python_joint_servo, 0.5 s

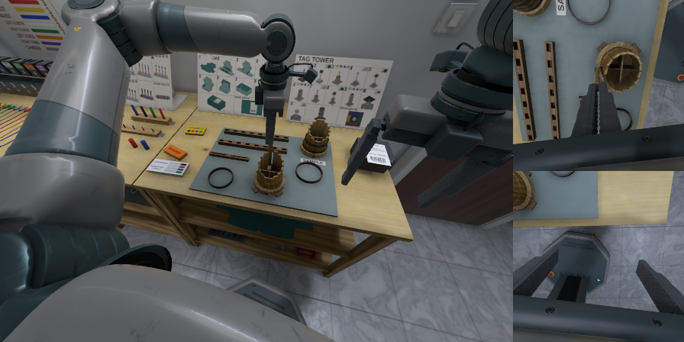R joints 108 35 -75 130 -62 99 -81, 399 -130 244, 0 0 -100, 0 -100 0, 128. L joints 111 36 -100 112 107 -87 5, 542 154 173, 0 0 -100, -93 -36 0, 4. Torso joints 600. Base. Camera 128 30 521, 60 24 -76, 37 -93 0
right.servo_j([1.889, 0.614, -1.315, 2.269, -1.085, 1.726, -1.414])
right.gripper.move(0.128)
left.servo_j([1.943, 0.631, -1.737, 1.946, 1.867, -1.520, 0.082])
left.gripper.move(0.004)
torso.move(0.600)
base.move(0.000, 0.000, 0.000)

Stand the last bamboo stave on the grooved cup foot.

right.servo_j([1.890, 0.614, -1.315, 2.268, -1.084, 1.727, -1.415])
left.servo_j([1.933, 0.631, -1.744, 1.959, 1.863, -1.506, 0.094])
left.gripper.move(0.000)
